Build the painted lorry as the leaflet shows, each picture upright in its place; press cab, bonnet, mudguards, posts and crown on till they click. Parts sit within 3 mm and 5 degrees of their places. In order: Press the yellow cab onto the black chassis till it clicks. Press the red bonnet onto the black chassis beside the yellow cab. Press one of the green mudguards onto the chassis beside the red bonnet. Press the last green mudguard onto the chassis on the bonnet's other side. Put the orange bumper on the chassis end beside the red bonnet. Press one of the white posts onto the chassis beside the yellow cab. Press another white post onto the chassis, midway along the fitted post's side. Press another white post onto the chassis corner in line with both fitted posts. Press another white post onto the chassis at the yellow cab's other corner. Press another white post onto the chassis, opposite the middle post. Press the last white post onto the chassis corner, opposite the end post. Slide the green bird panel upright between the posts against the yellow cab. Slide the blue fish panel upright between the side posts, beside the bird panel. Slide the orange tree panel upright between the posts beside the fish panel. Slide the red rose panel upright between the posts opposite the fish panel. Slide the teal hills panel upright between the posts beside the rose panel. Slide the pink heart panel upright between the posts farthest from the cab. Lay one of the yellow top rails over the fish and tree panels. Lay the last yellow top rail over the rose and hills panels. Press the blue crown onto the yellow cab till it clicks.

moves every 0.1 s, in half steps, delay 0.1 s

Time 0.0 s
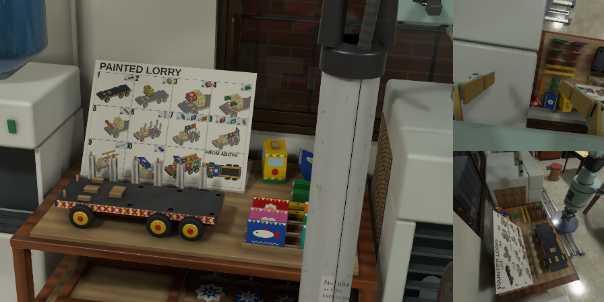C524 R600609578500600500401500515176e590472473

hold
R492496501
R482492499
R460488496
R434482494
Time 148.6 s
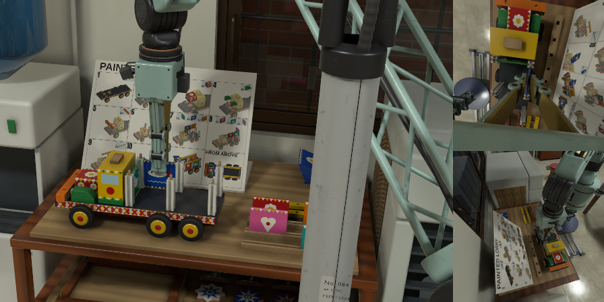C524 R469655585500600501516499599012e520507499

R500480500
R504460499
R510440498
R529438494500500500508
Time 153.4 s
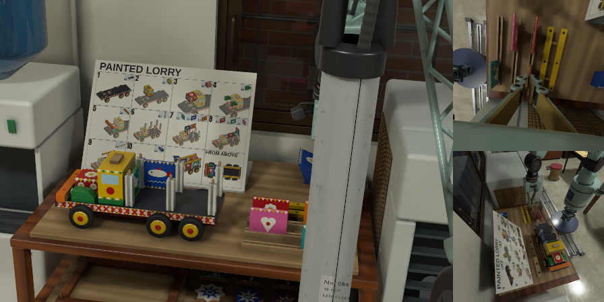C524 R559667568500600501516500599003e569489497

R492430501
R474418500
R450422498
R427434499
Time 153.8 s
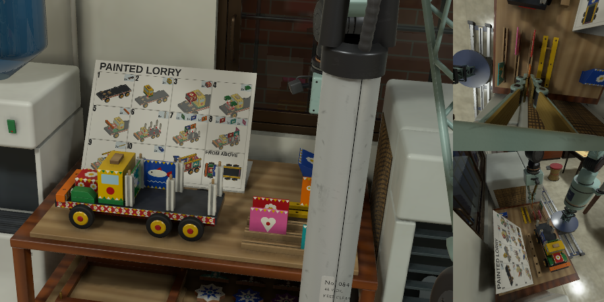C524 R555651568500600501516499599003e568482488

R413448503
R406460506
R403462509
R403464513
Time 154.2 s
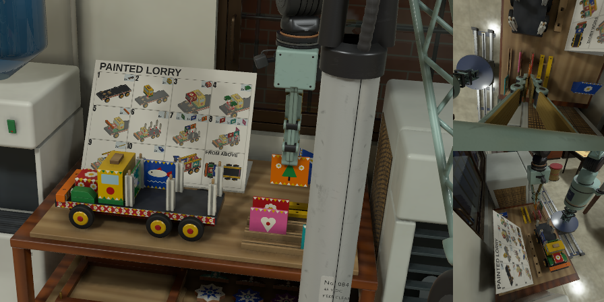C524 R534638569501600501516499599003e557479481

R404468517
R404472521
R403474525
R402476529
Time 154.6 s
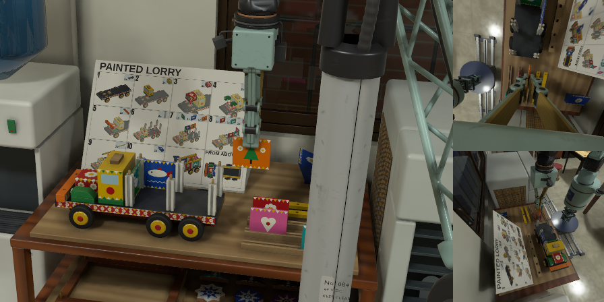C524 R515632573501600500516500599003e550481481

R406480532
R418486532
R433492528
R454508521
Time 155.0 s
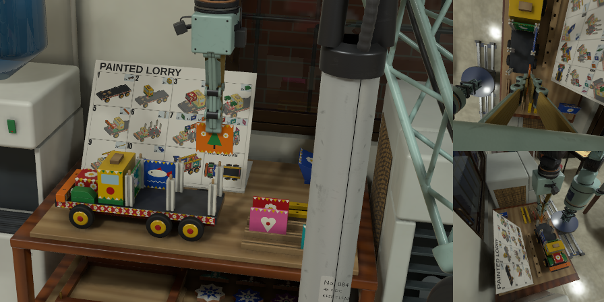C524 R496628579501600500516500599003e540486485

R472522512
R487524504
R498514502
R502506500
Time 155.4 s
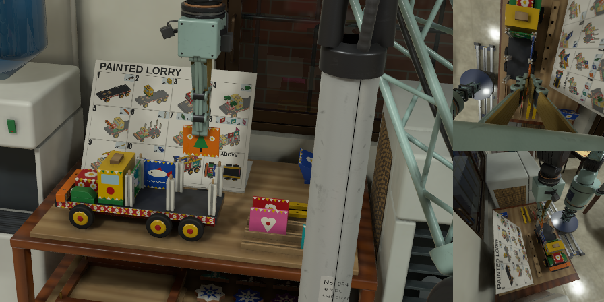C524 R491631582500600500516500599003e536490488

hold
R500502500
hold
hold
hold
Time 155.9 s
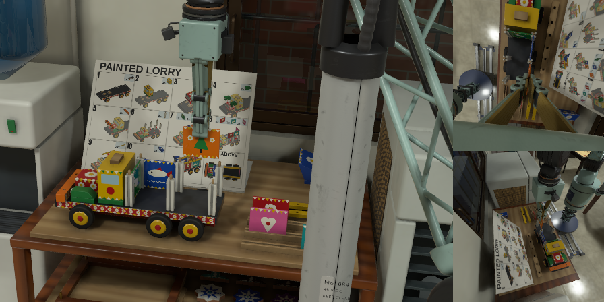C524 R491632582500600500516500599003e536490488

hold
R498506500
R496514499
R498522500
R500526500
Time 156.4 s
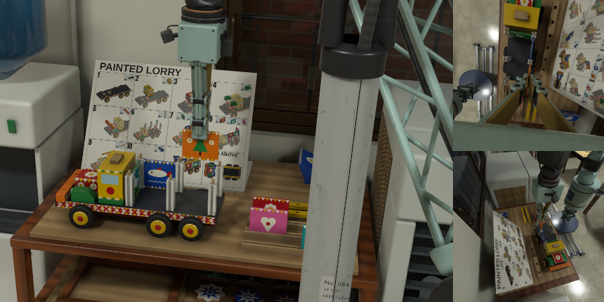C524 R491634582500600500516500599003e536491489

R500526500500500502500
R500528500
R500536500
R500546500
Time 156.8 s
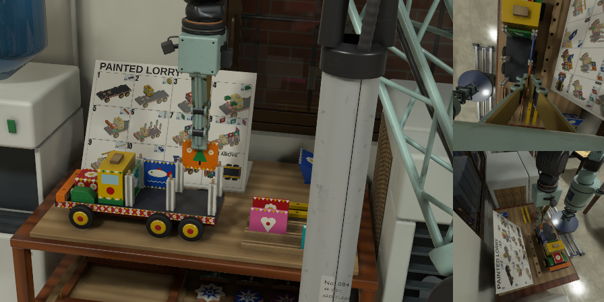C524 R491640582499600500516500599003e535493491

R500554500
R500554500
R500542500
R500526500
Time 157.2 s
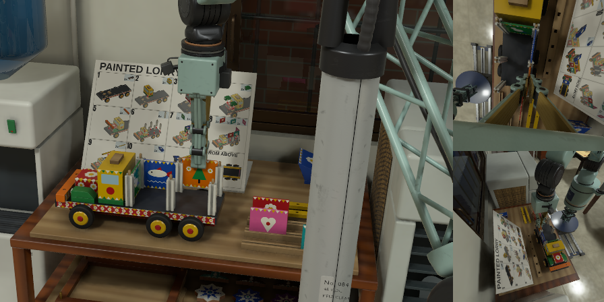C524 R491652582500600500516500599003e533497496

R500512500
R500508500
hold
hold
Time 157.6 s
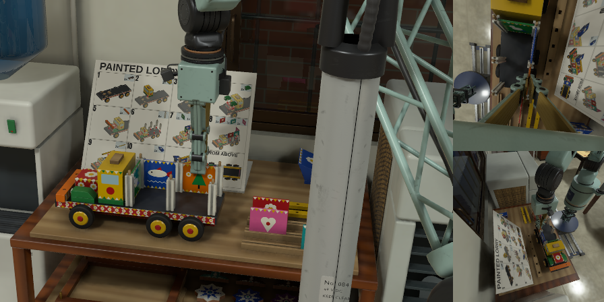C524 R491654582500600500516500599003e532498497

R500504500500500500510
R500504500500500500506
hold
hold
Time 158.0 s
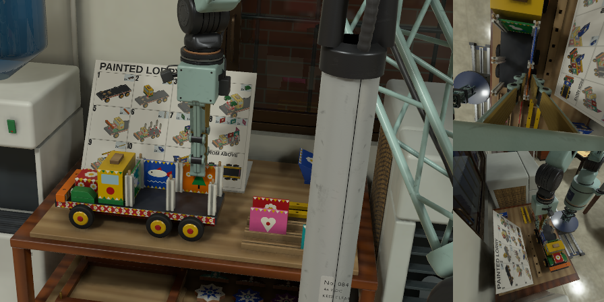C524 R491655582500600500516500599012e532499497

R500492500
R500480500
R504464499
R513450496
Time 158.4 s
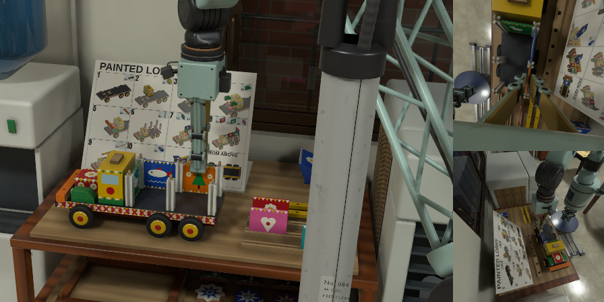C524 R491651582500600500516500599012e533497495

R533448493500500500508
R557460487
R577480484
R592496480498500500500
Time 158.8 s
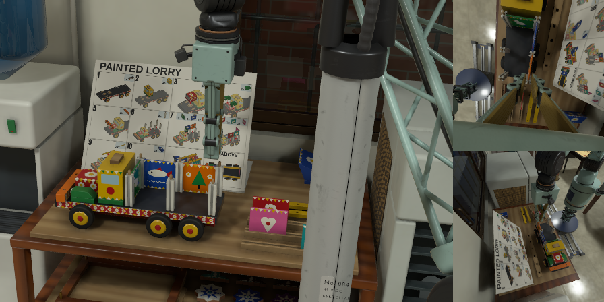C524 R500642579499600501516499599020e538491491

R598514479
R596532479
R588546481
R575552483
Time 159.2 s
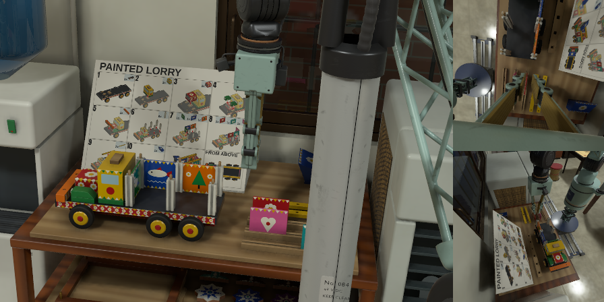C524 R521647575498600501515500599020e549486489

R554552488
R530548492
R511538496
R502524498
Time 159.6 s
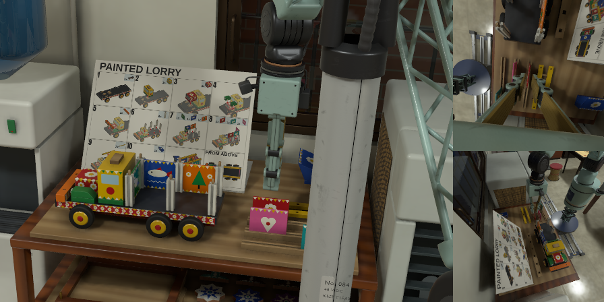C524 R531658572498600500516500599020e554488493

R502510500
R500504500
hold
hold
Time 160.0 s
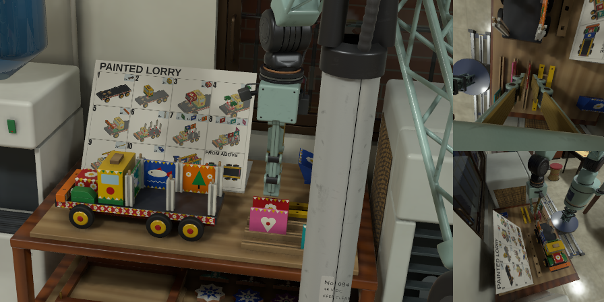C524 R531660573499600500515500599020e554490495

hold
R500508500
R500518500
R500530500
R498534500
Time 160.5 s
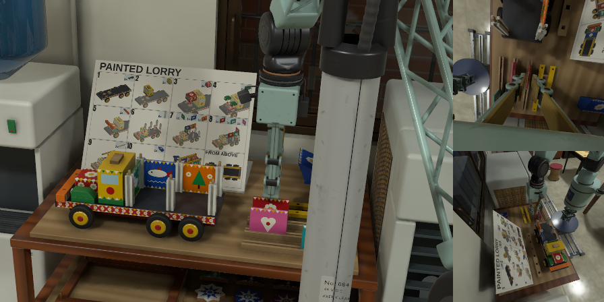C524 R531662572500600500515500599020e553491496

R498530500
R500520500
hold
R500502500500500500500
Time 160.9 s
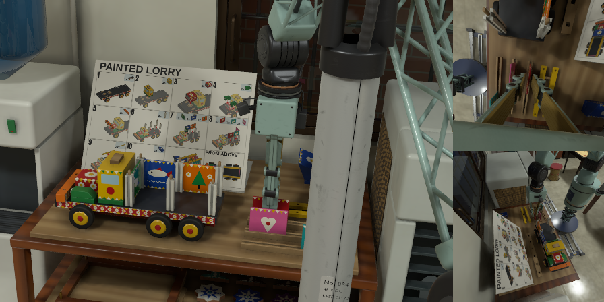C524 R531668572500600500515500599020e552494499

hold
R500500500500500500480
hold
hold
hold
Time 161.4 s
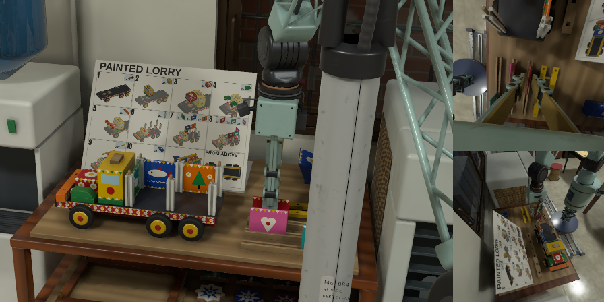C524 R531669572500600500515500599020e552494499

hold
hold
hold
hold
R500492500
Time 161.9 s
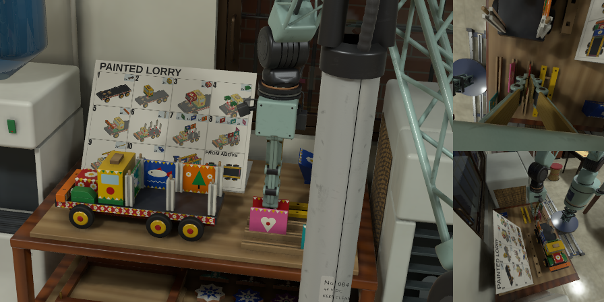C524 R531669572500600500515500599003e552494499

R500480500
R496458499
R490434498
R471424493
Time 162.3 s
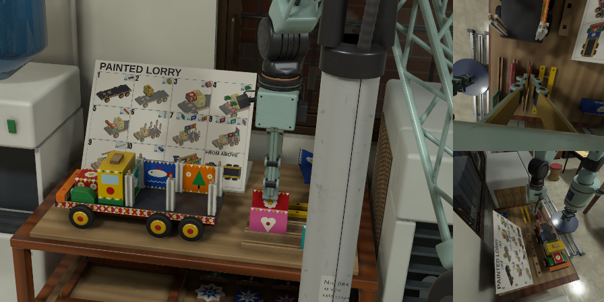C524 R530662572499600500516500599003e553491496

R443432491
R419444489
R407446488
R403450487
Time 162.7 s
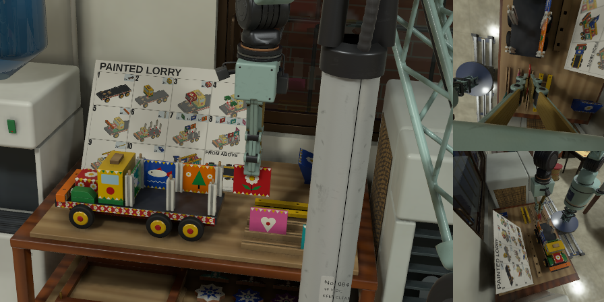C524 R517647570500600500516500599003e549485487

R401454487
R401456487
R401458487
R399460484
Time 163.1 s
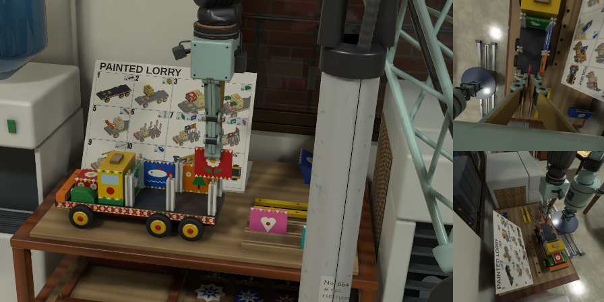C524 R495636567501600500516500599003e539484481

R397466484
R403470487
R413476488
R434492492
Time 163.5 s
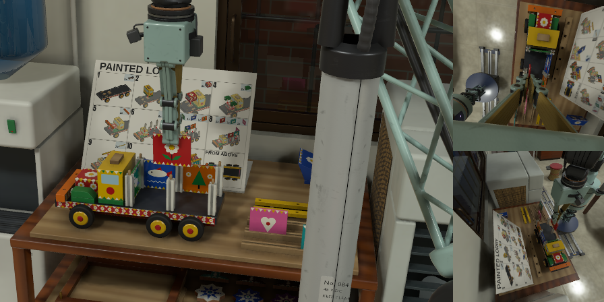C524 R474629564501600500516500599003e529485478

R457510493
R476522498
R490518498
R498512500
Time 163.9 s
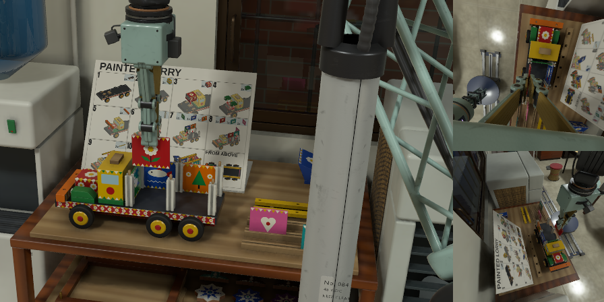C524 R465631563501600500515500599003e524488478

hold
R502502500
hold
hold
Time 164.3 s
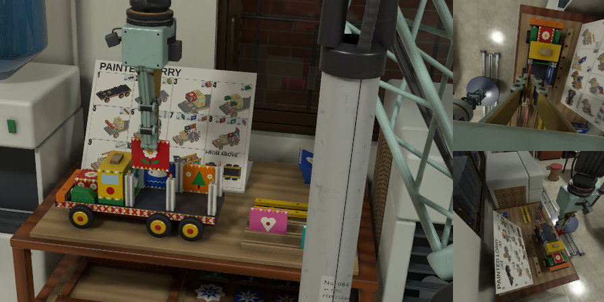C524 R465632563500600500516500599003e524488479

hold
R500502500
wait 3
R498506500
R498512500
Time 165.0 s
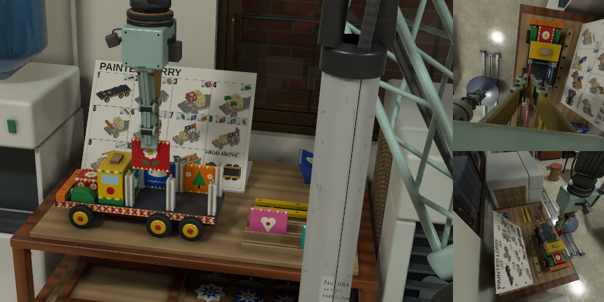C524 R465632563500600500516500599003e524488479

R498520500
R500524500
R500526500
R500526500
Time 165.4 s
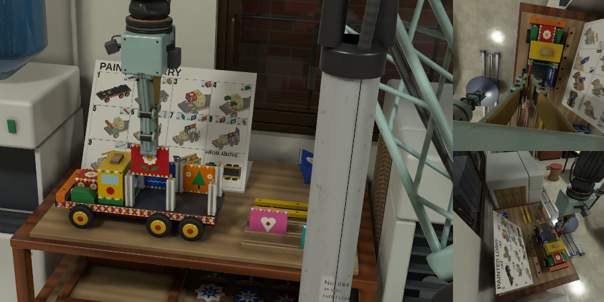C524 R465636563500600500515500599003e522490480

R500536500
R500548500
R500556502
R500552500
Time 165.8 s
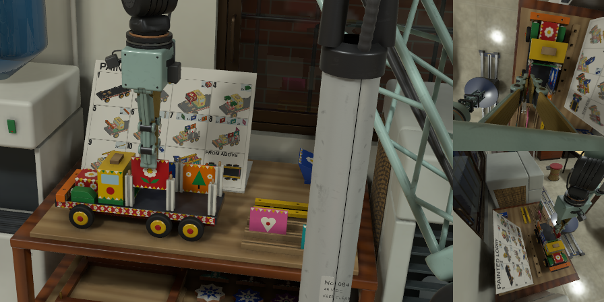C524 R465644563500600499516501599003e520493483

R500540500
R500526500
R500512500
R500506500
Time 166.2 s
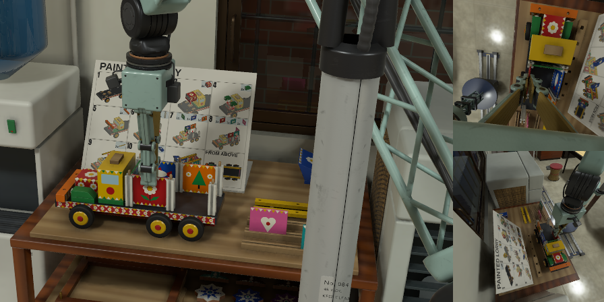C524 R465653563500600500516500599003e518497486

hold
hold
R500502500500500500510
R500502500500500500506
hold
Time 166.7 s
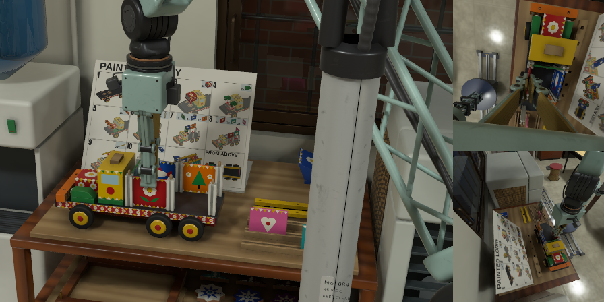C524 R465654563500600500515500599005e518497487

hold
R500492498
R500480500
R504460499
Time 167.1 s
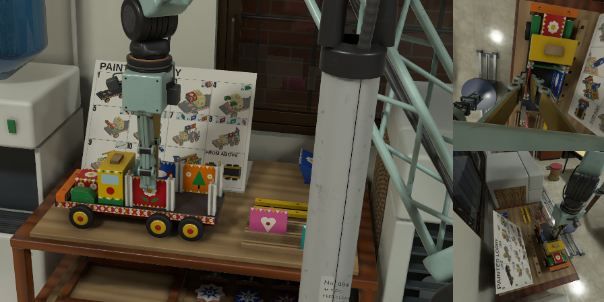C524 R465654563500600500515500599012e518497486

R512440498
R530438492500500500508
R551456488
R573480483
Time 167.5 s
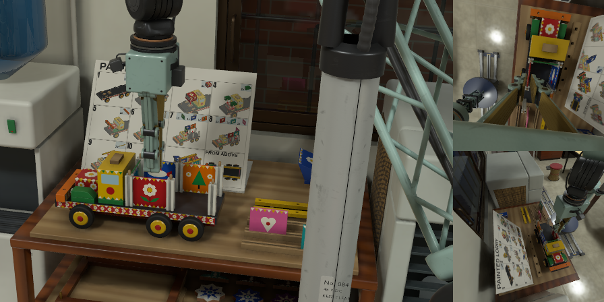C524 R470641562499600501515500599017e525488480

R592494482
R605502478
R607508476
R605512476
